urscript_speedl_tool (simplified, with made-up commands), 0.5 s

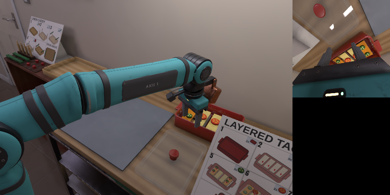R 191 487 566, 12 99 6, -48 1 88, 62. Camera 620, 2 57 82, 100 -3 0

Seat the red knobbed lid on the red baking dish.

speedl(in_tool([0.158, -0.053, -0.007, -0.01, 0.16, -0.45]), a=5)
rq_move(111)
